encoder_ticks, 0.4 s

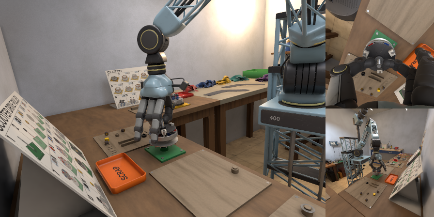R joints -14 29 -56 115 31 52 -77, 543 -290 94, 0 0 -100, 95 32 0, 17, tips 0 -23 158, 30 101 174, 0 18 160, -30 100 174. Torso joints 389. Base. Camera 950 187 321, -64 -73 -26, -73 67 -9
1890,2380,1410,3358,2400,2640,1169,17,0,-23,158,30,101,174,0,18,160,-30,100,174,389,0,0,2048

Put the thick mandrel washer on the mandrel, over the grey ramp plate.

1877,2369,1391,3348,2385,2661,1178,23,0,-26,158,30,110,169,0,22,160,-30,109,169,389,0,0,2048
